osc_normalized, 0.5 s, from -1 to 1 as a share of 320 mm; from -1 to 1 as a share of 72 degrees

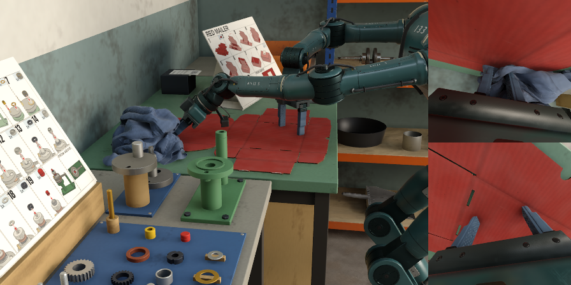R 458 54 15, 1 1 -100, -66 76 0, 87. L 785 205 26, 73 14 -67, -19 98 -1, 27. Base. Camera 310 1572 523, 23 -91 -34, -97 -24 -3

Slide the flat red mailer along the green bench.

[0.000, 0.000, 0.000, 0.000, 0.000, 0.000, -0.59, 0.001, 0.002, 0.001, -0.007, 0.000, -0.003, 0.90, 0.000, 0.000, 0.000]
